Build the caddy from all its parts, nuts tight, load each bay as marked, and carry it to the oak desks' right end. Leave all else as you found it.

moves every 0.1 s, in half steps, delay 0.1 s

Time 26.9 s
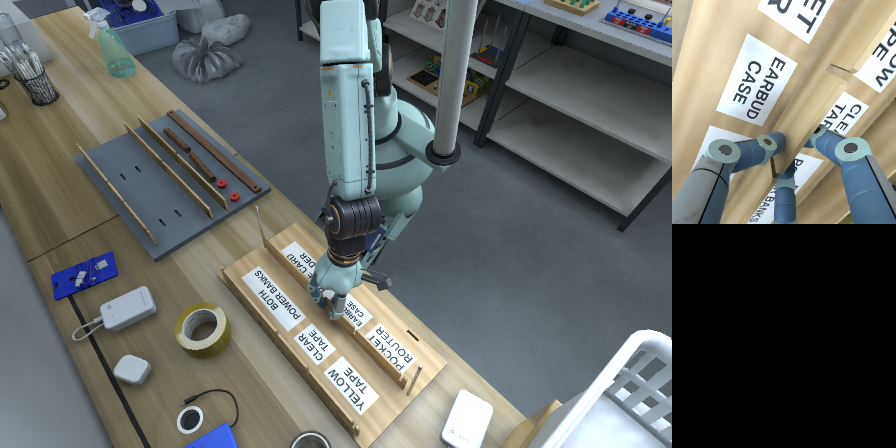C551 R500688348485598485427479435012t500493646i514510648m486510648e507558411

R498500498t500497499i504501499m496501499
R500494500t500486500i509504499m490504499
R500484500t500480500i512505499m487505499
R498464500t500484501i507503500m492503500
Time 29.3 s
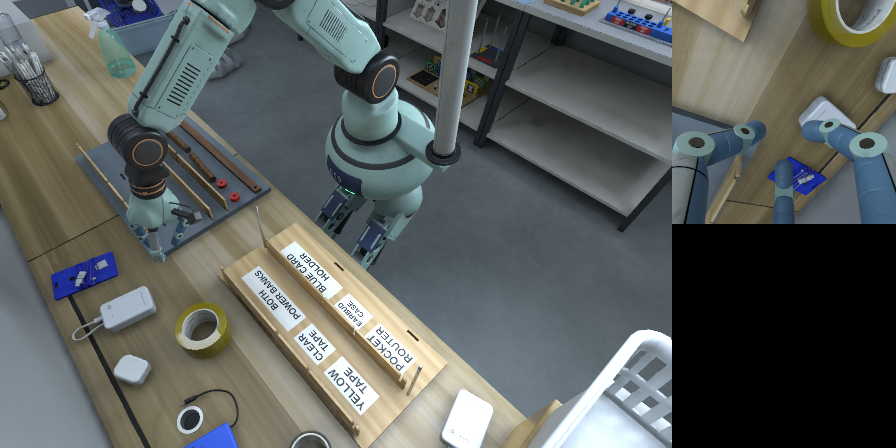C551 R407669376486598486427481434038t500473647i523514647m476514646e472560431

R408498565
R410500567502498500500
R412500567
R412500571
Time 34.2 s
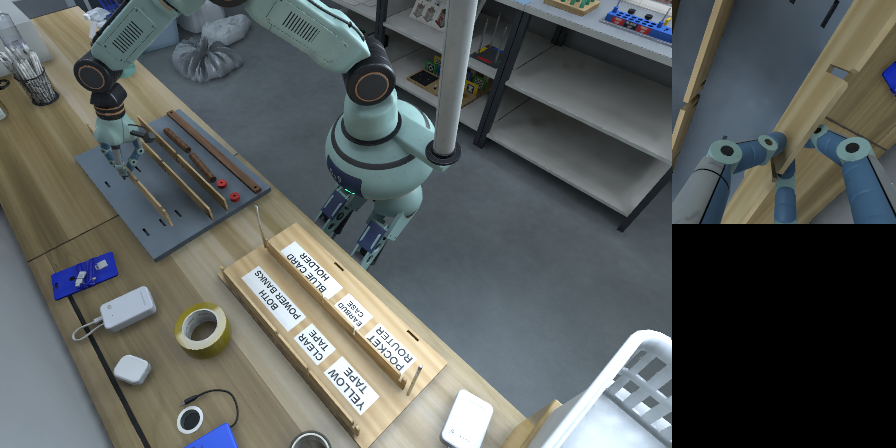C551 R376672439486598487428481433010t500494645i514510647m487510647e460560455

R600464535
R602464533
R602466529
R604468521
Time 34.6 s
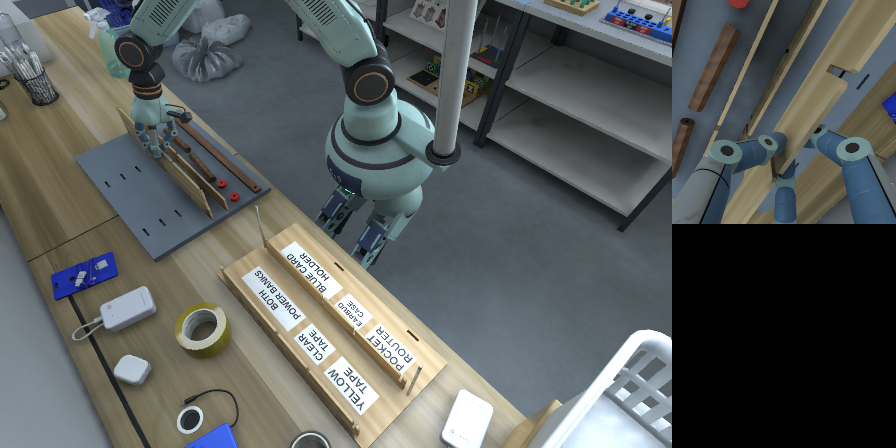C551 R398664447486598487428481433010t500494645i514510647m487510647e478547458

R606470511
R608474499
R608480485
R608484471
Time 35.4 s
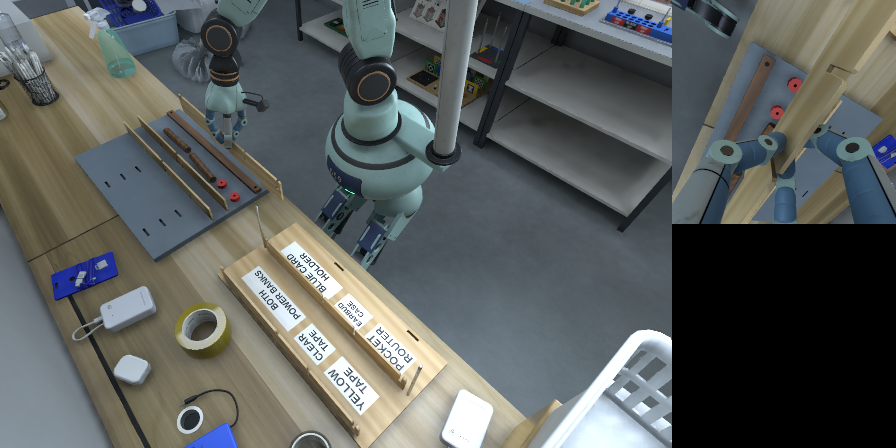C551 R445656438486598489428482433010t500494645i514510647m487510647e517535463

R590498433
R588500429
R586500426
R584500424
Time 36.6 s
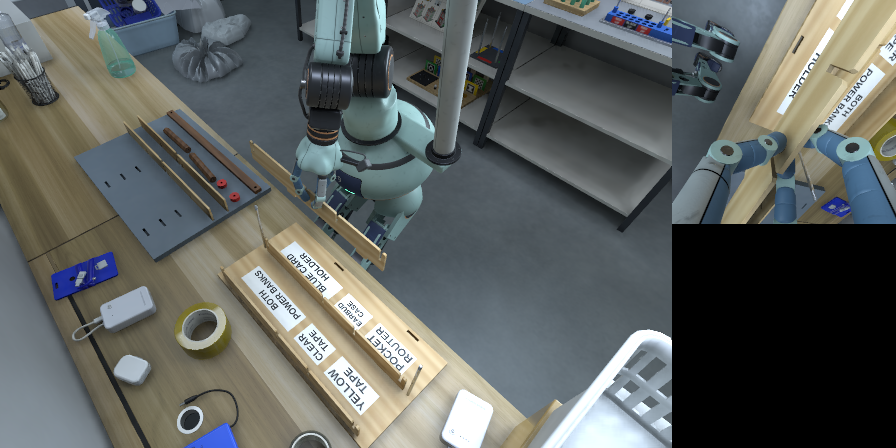C551 R496658391486598489428482433010t500494645i514510647m487510647e509536458

R566550420
R562560424
R558566430
R552568438
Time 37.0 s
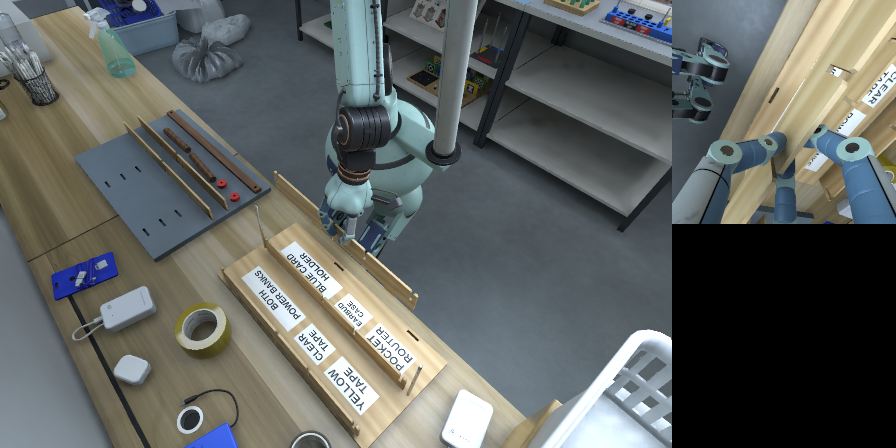C551 R509669375486598489427483434010t500494645i514510647m487510647e510543436

R542562448500500500500
R532548460
R522536472
R512518486
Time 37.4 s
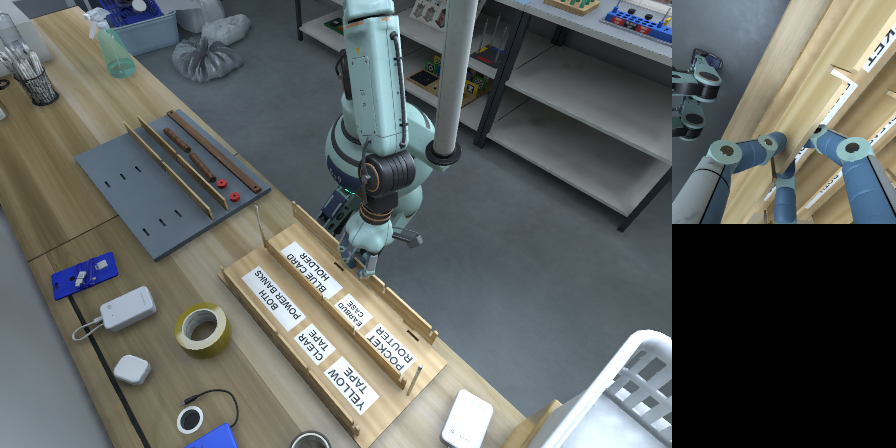C551 R518682365486599490427483434010t500494645i514510647m487510647e514550421

hold
R500500500
R500500500
R500502500498500500500
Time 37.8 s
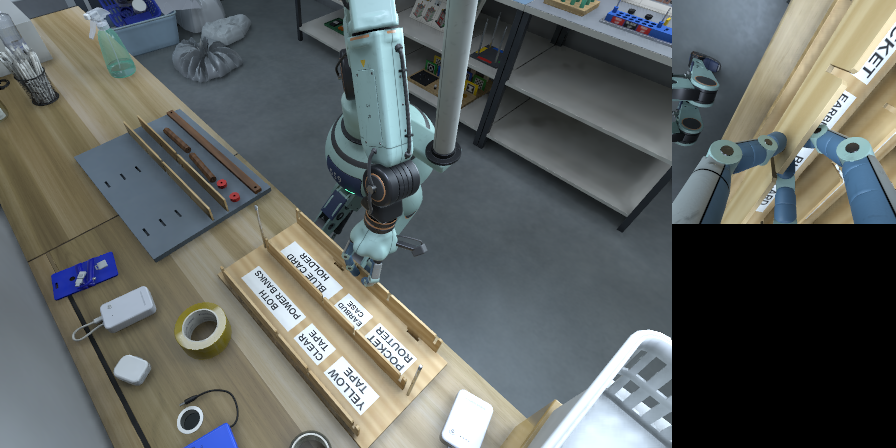C551 R518683364486598489427483434010t500494645i514510647m487510647e514550420

R500504500
R502508500496500498500
R502510500
R500508500
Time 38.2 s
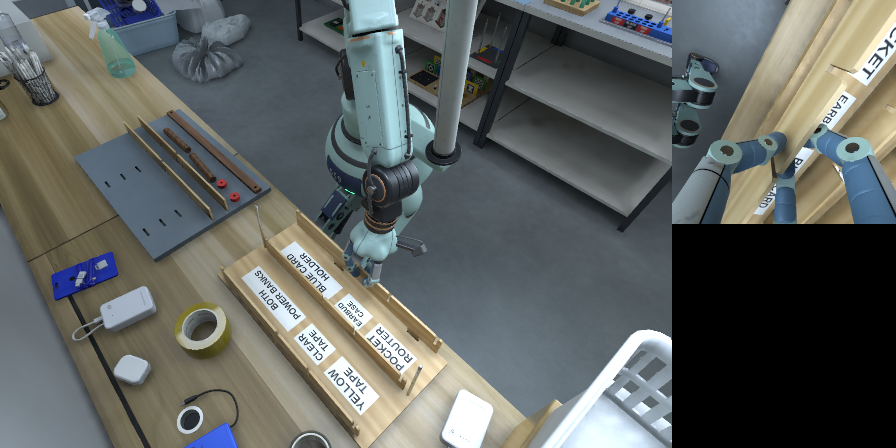C551 R519684364487598487427482434010t500494645i514510647m487510647e514551420

R500504500498502500500
hold
R500498500
hold
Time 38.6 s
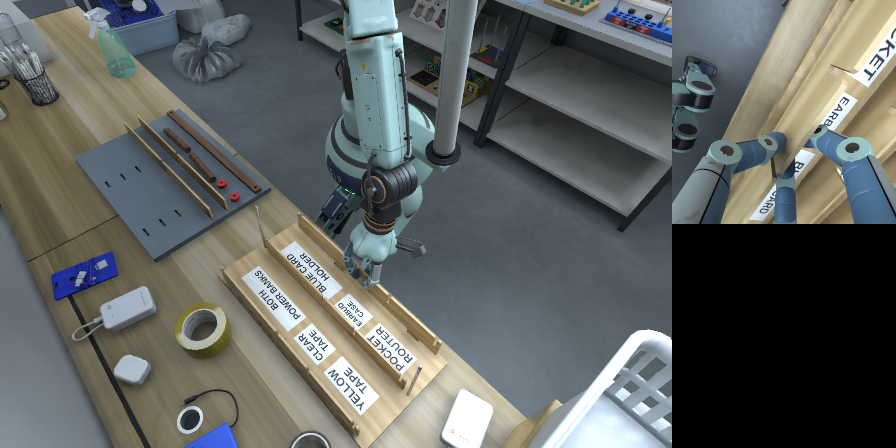C551 R519685364487598486426481435010t500494645i514510647m487510647e514551420

hold
R500502500502498500500
R500504500
R500506500
R500506500
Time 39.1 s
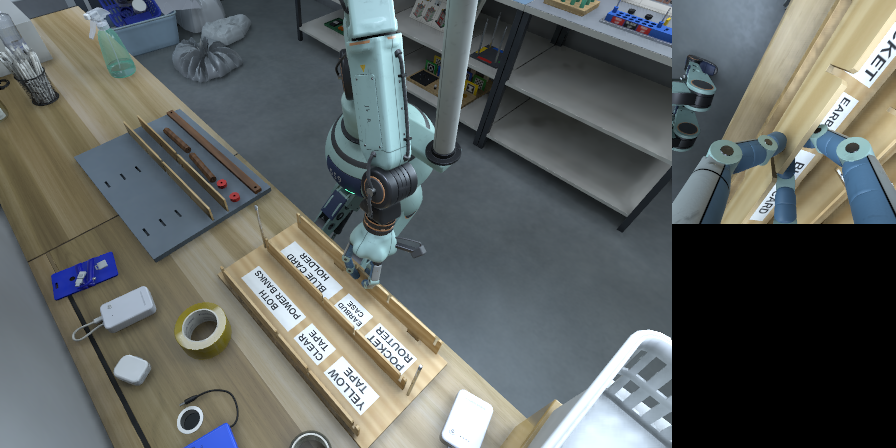C551 R519686364487598487427482434010t500494645i514510647m487510647e514551419

R500506500
R500506500
R500506500
R500508500t500502499i499497499m500497499
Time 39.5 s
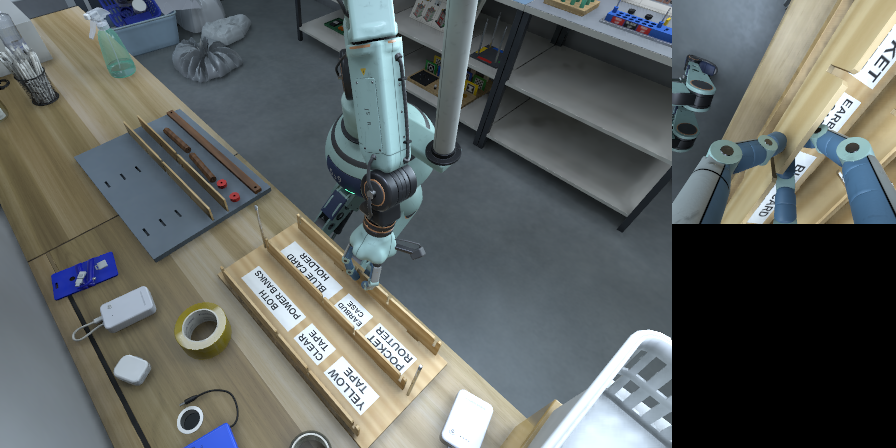C551 R519687364487598487427482434010t500495645i514510647m487510647e514552418

R500508500i499495499m500496499
R500508500t500504498i499493499m500494498
Rt500507496i498491498m501491497
Rt500509495i498490497m501490496
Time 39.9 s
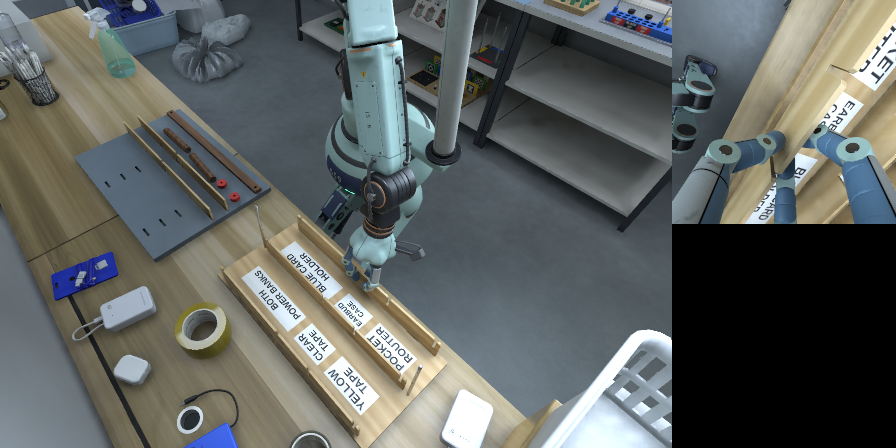C551 R519688364487598487427482434011t500493646i514509647m486509647e514553417

Rt500510495i498489496m502489496
hold
Rt500502499i500499500m501499500
Rt500501499i500500501m501500500
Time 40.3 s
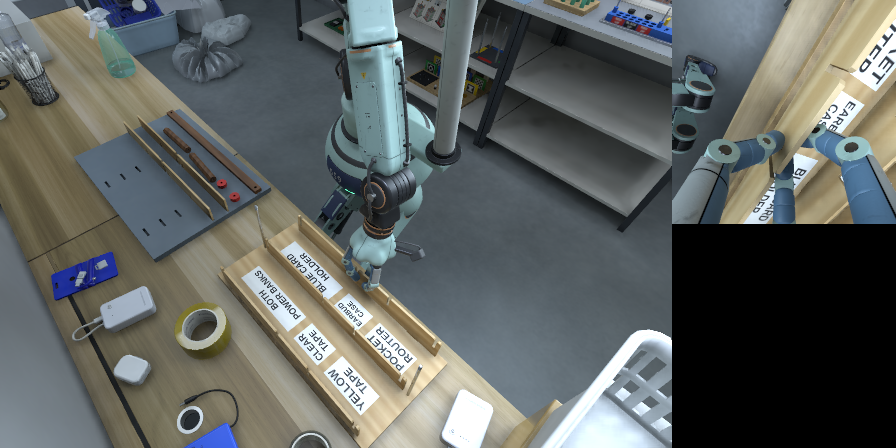C551 R519688364487598487427482434011t500492646i514509647m486509646e514553417

R498500498t500499500i501501500m499501500
Rt500497500i503501500m497501500
R498498498t500495500i505502500m495502500
R498494498t500481500i513506500m486506500
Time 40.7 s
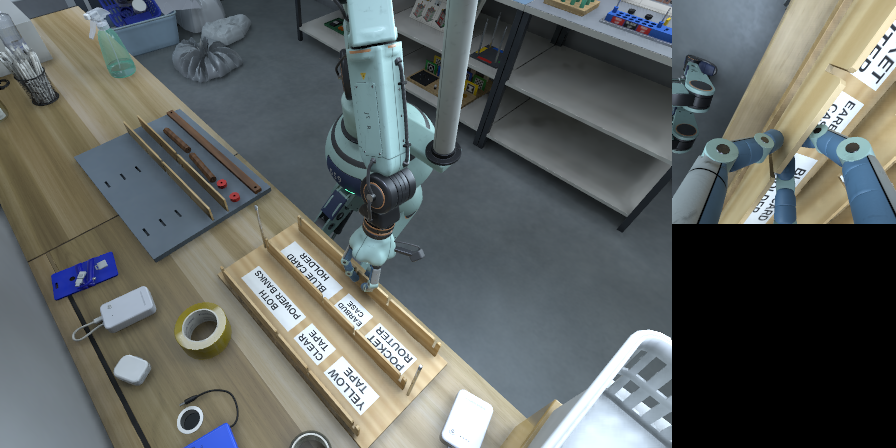C551 R518688364487598487427482434017t500489646i516510647m484511647e514553417

R500486500t500483500i509504499m490505500
R500470500t500489500i505502499m496502500
R498454502
R488444512i499499500
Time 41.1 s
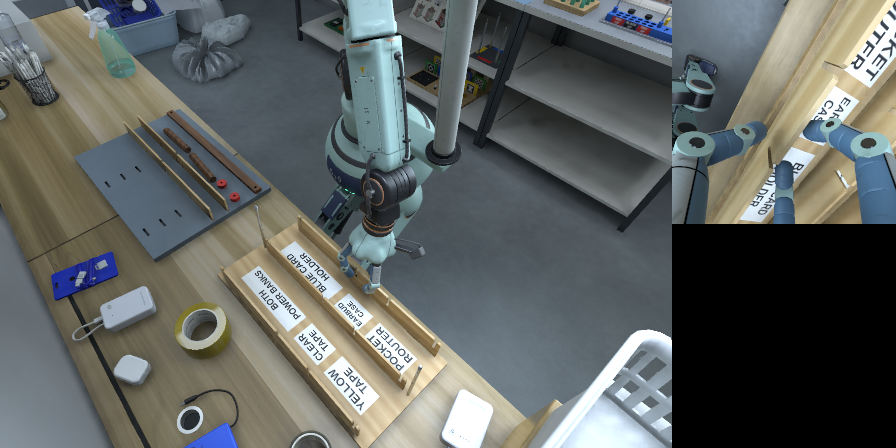C551 R518684364487598487427482434040t500473646i524514646m475515647e513549422

R478438526m501499500
R464434542
R454434556502500500500
R446436564
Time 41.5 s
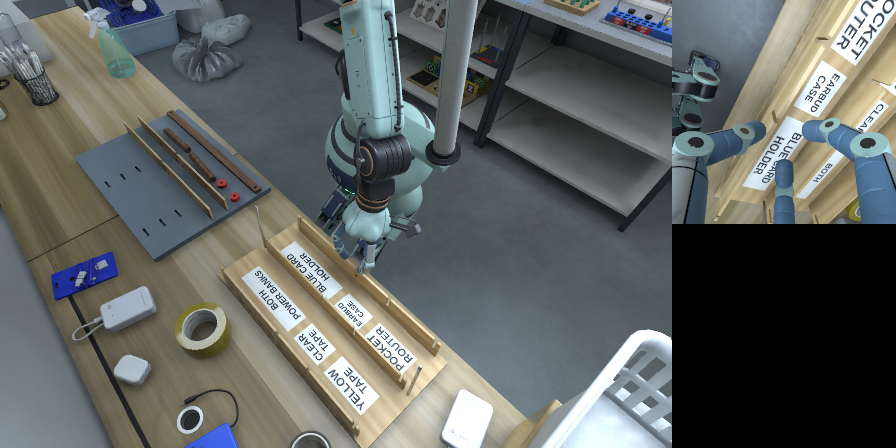C551 R511668372488598487427482434038t500473646i523513647m477513647e510541438

R442438568502500500500
R438450572
R434462576502500500500
R430476578
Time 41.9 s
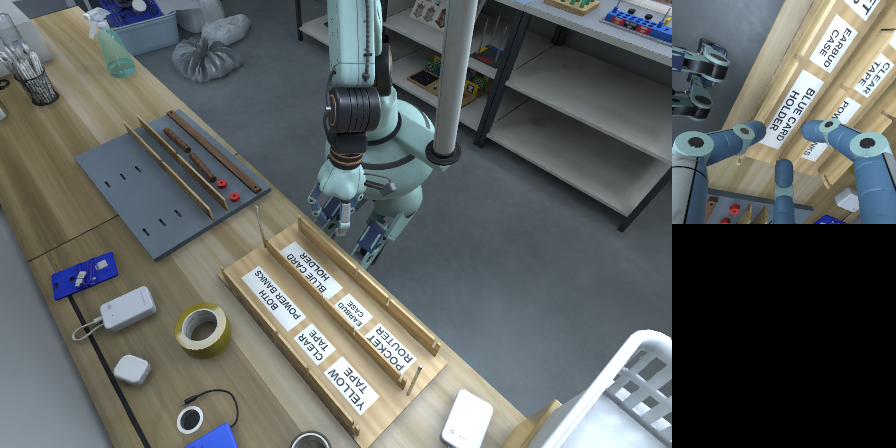C551 R499658385488598487427482434038t500473646i523513646m477513647e509536460

R430488580
R428496580504500502500
R428500580
R424502578
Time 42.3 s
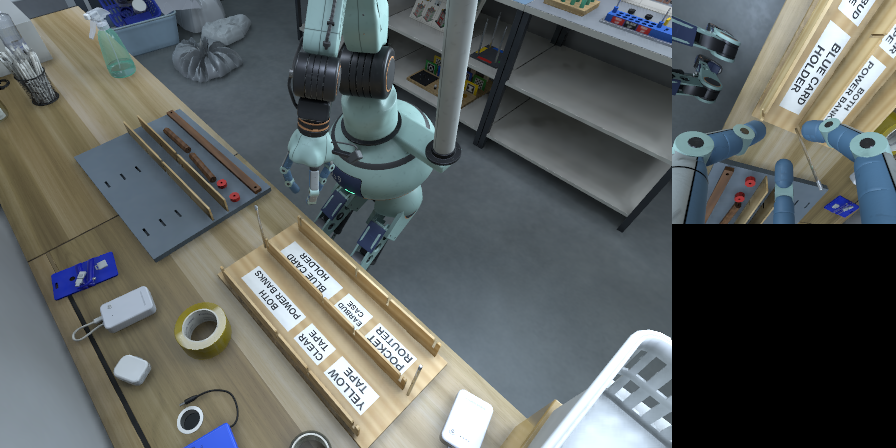C551 R482655405489599488427483433038t500473646i523513646m477513647e515535472

R422502578502500500500
R420500576
R418500574
R416504570
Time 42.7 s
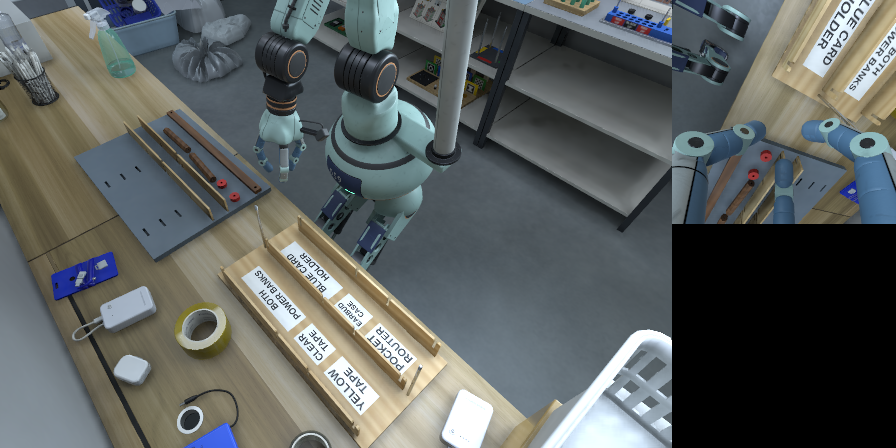C551 R468655419489599488427484433038t500473646i523513646m477513647e522535471

R412510567
R408518561
R406528553
R406538543504498502500
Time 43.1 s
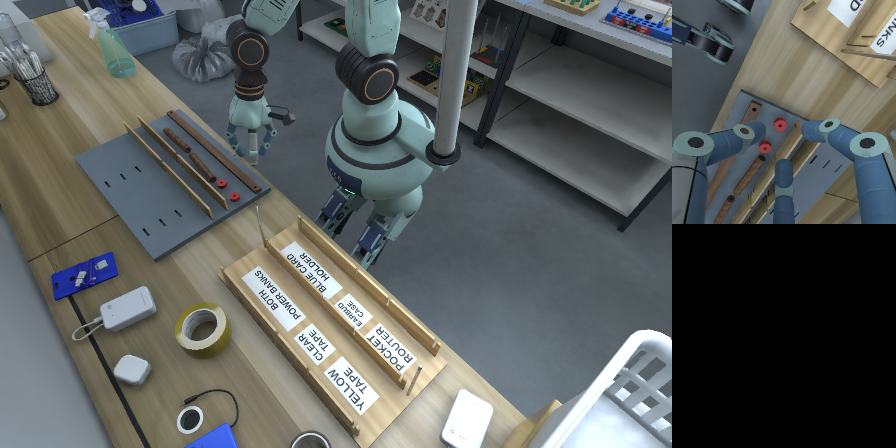C551 R449658433489599488427484433038t500473646i523513646m477513647e513536462

R406548533
R406556525
R410560519
R420556514
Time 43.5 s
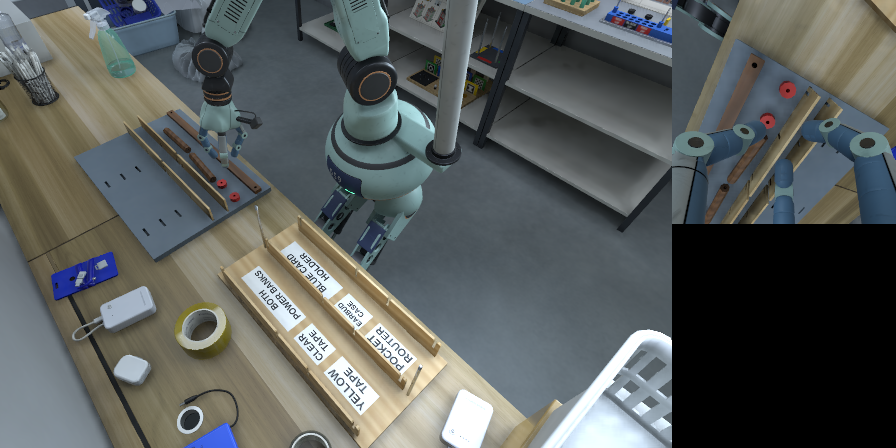C551 R429668439489599489428484432038t500473646i523513646m477513647e490541456

R430550512
R446538510
R460528506
R480516502
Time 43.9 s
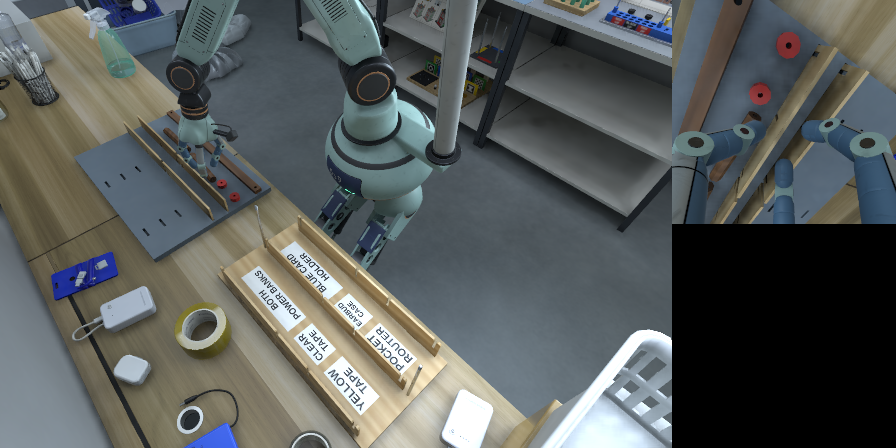C551 R416677442489599489428485432038t500473646i523513646m477513647e477548454

R494506500
hold
hold
R500512500
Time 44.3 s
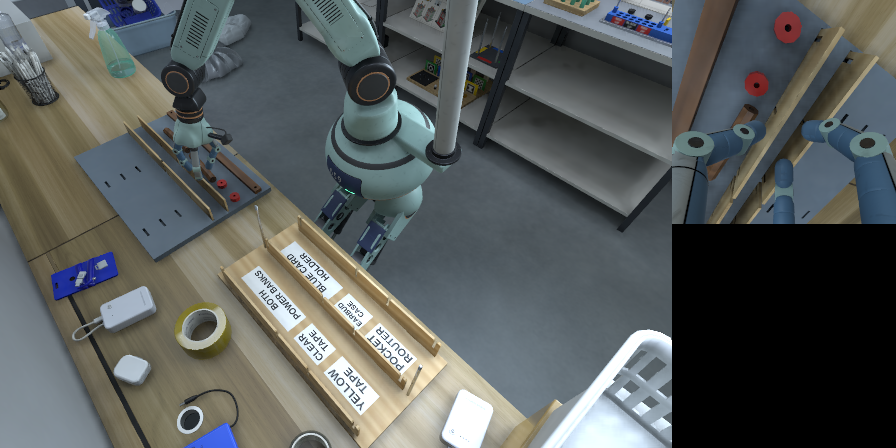C551 R414679442488599489428484432038t500473646i523513646m477513647e476549454

R500526500
R498536500502500498500
R500536500
R502532502
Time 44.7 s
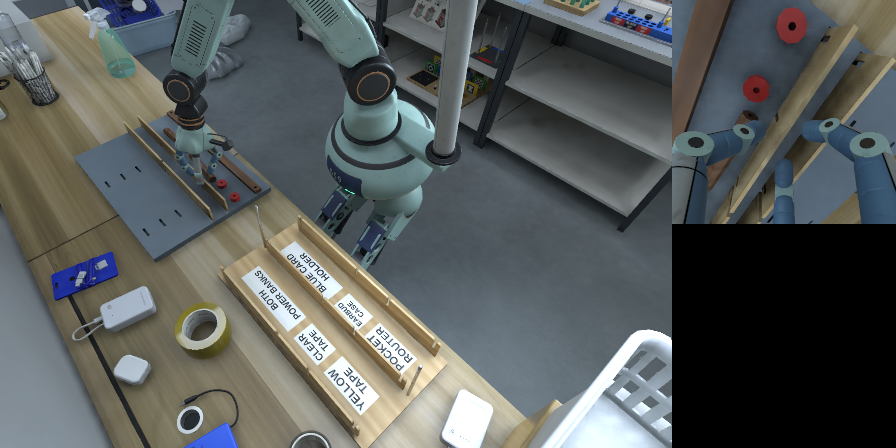C551 R414686442489599490428486432038t500473646i523513646m477513647e471552453

R504524504
R502514504
hold
hold
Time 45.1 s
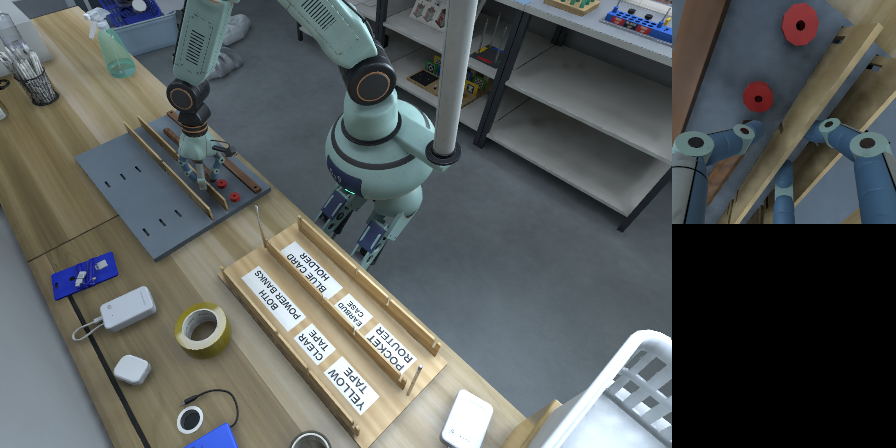C551 R414689442489599490428485432038t500473646i523513646m477513647e469554453

hold
Rt500513502i490494500m510494500
Rt500514501
Rt500516499
Rt500513497
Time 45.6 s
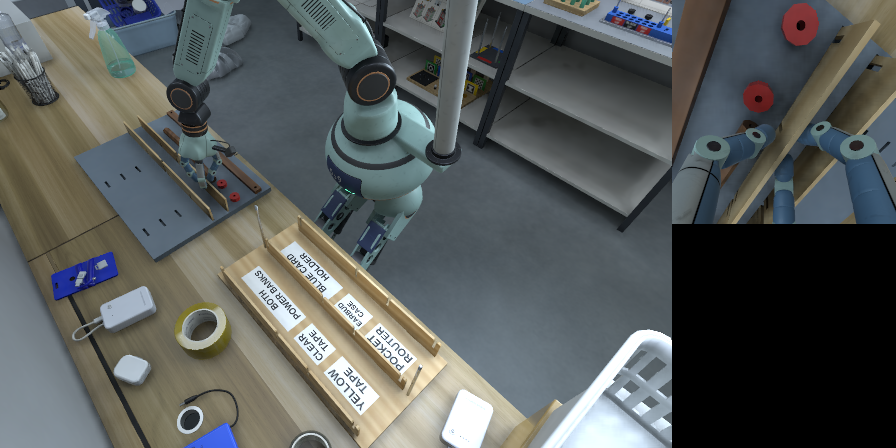C551 R414689442489599490428485432016t500487647i515509647m485509647e469553453

Rt500509497i497498499m503498499
Rt500508497i496498499m503497499
Rt500511495i495496499m504496499
Rt500515493i495495498m504495498
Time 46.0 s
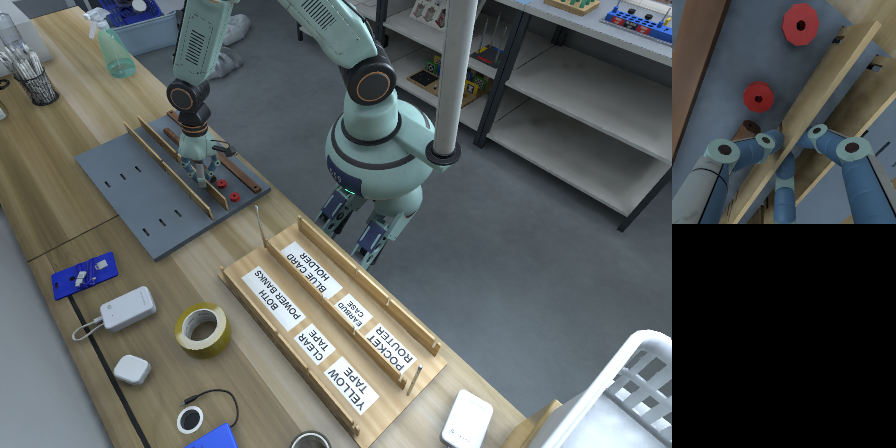C551 R414689442489599490428485432010t500493646i513510647m487510647e469553453

Rt500516491i496493498m504493497
Rt500517490i498491497m503491496
hold
hold
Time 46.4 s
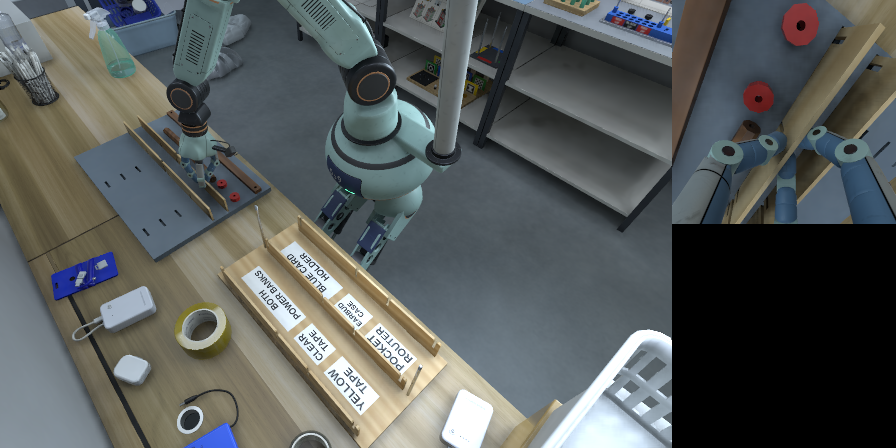C551 R414689442489599490428485432009t500495646i512510647m487510647e469553453

R500482500
R500462500
R500450496
R500444488500496500500
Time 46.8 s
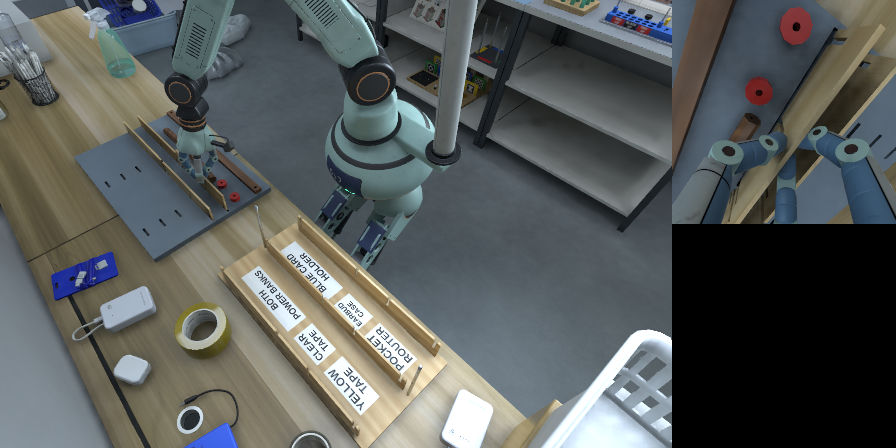C551 R414682442489599490428485432009t500495646i512511647m487510647e474550454

R500434472500492500500
R500424458500488500500
R502416448500484500500
R502412442500484500500
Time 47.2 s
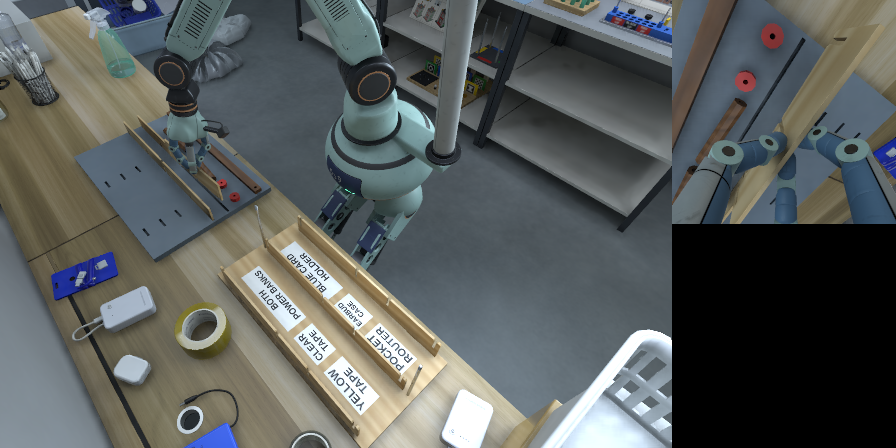C551 R415666434490599489434485426009t500495646i512511647m487510647e484545454

R506412432500482498500
R514418426500480498500
R524434420500478500500
R536446414500478500500
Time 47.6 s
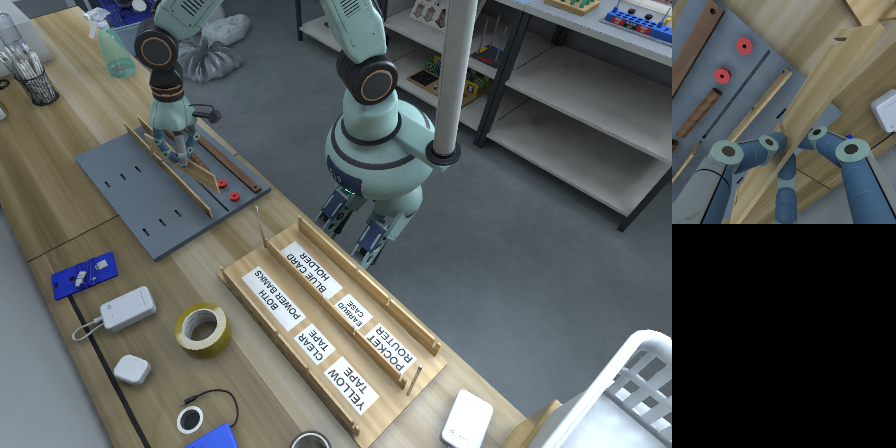C551 R418649418492599489445486417009t500495646i512511647m487510647e493541453

R545464408498476500500
R553480406498476500500
R559492408500478498500
R561498408498478498500
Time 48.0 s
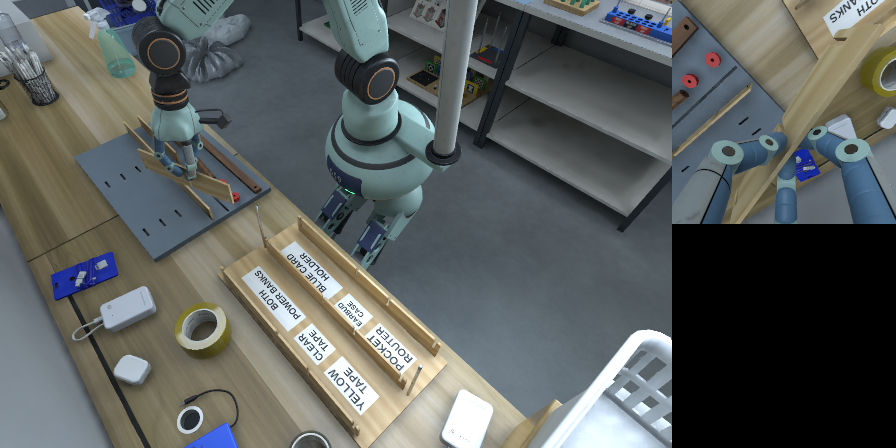C551 R431643396494599488462486408009t500495646i512511647m487510647e496541451

R561502408498478500500
R561502410498478500500
R563500410498478498500
R563500410498476498500
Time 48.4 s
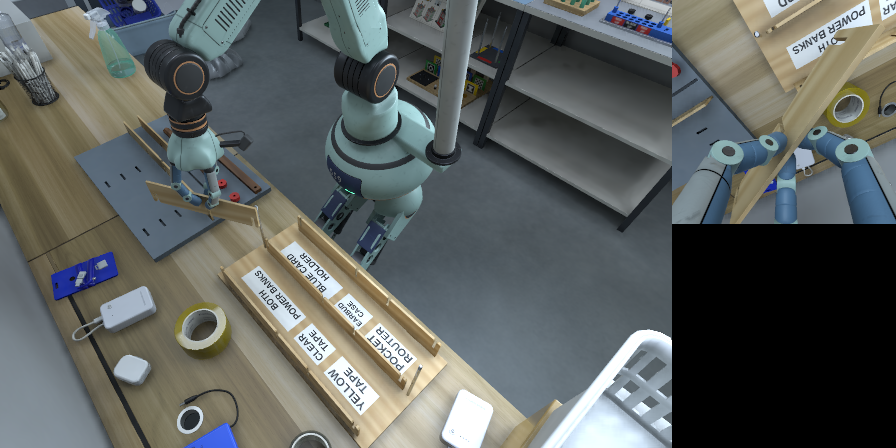C551 R443643378496599486476486404009t500495646i512511647m487510647e497542446

R565502412500476500500
R567500412500476500500
R572500414498476498500
R572500418498476498500
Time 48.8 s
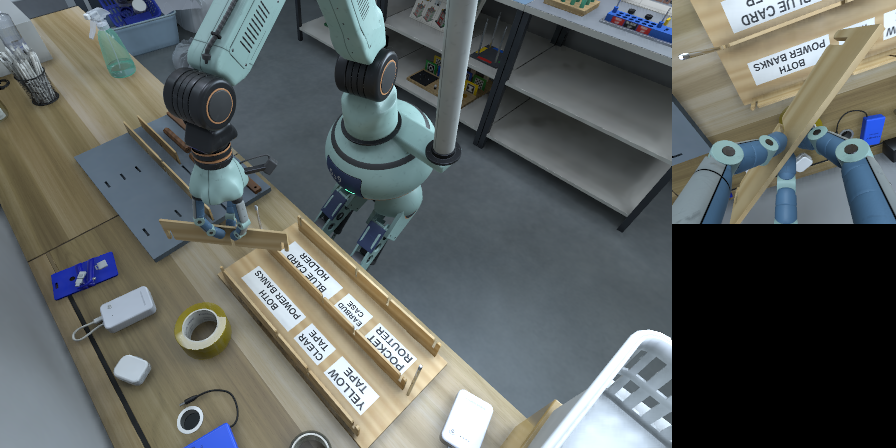C551 R460643357499599486496486401009t500495646i512511647m487510647e497545438

R574500418498476500500
R576500420498476500500
R578500420500476498500
R578500422500476498500
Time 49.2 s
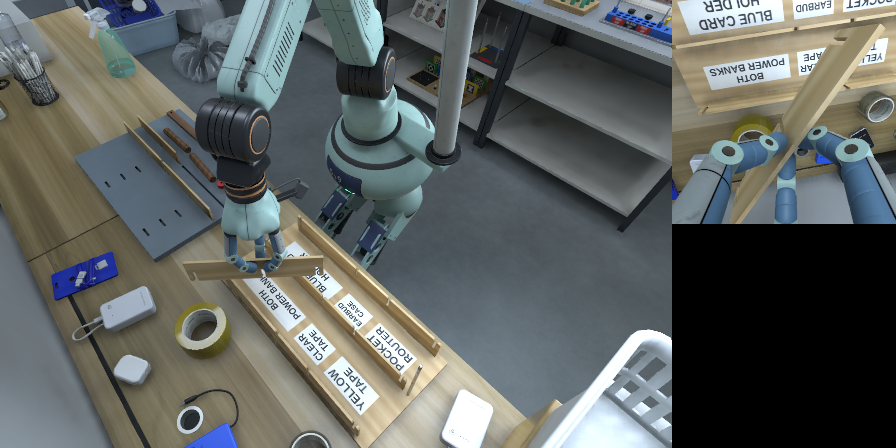C551 R475643342501599487511486402009t500495646i512511647m487510647e499549428

R580500424498474500500
R582500426498474500500
R582500428498476498500
R584500426498476498500
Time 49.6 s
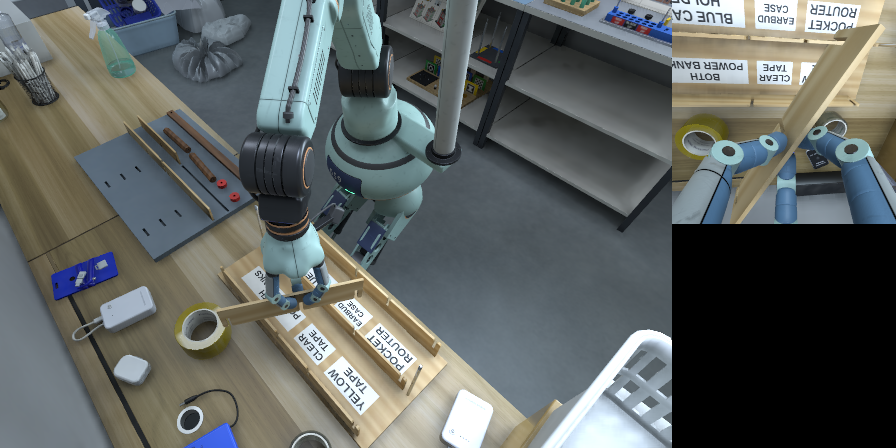C551 R492643325504599487529486405009t500495646i512511647m487510647e503555416

R584500426500474500500
R586500428500474500500
R586502432498474498500
R586502446498472498500
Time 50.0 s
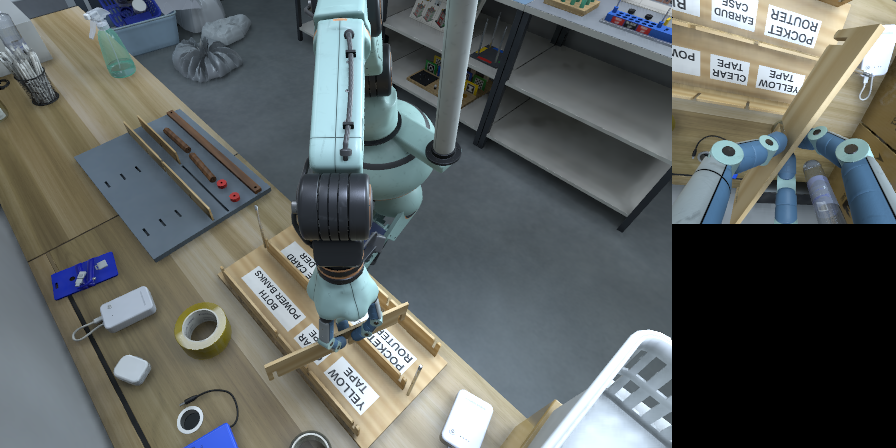C551 R511644310506599488547486413009t500495646i512511647m487510647e510565403

R584512492498468500500
R580526534498468500500
R562554538500478500500
R540582518500488500500
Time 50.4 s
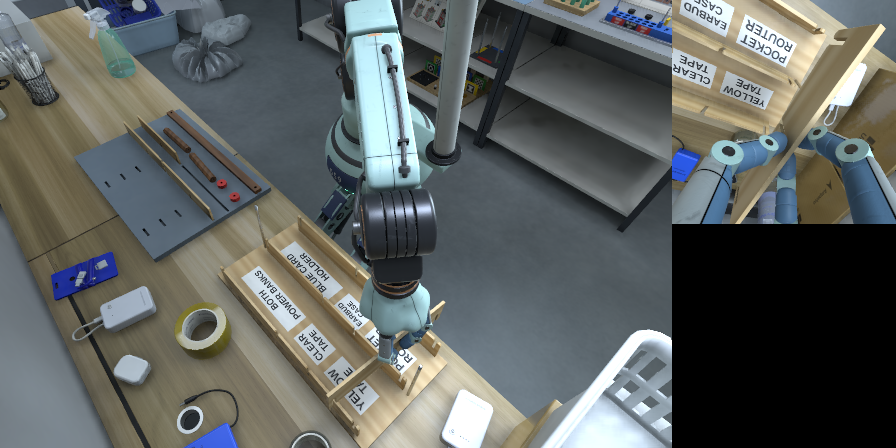C551 R529652313509599489565486425009t500495646i512511647m487510647e516565403

R522594498
R514584490500498498500
R510564490
R506546494
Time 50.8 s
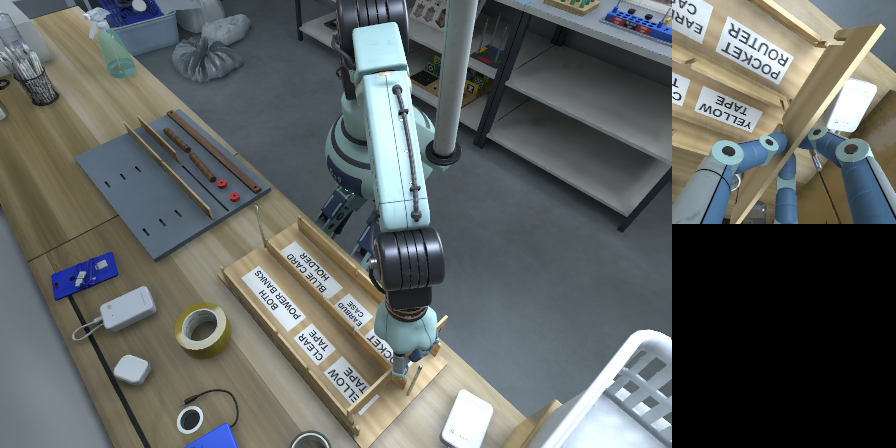C551 R532668311509599489566486426009t500495646i512511647m487510647e517571398

R504524496
hold
R500500500
hold
hold
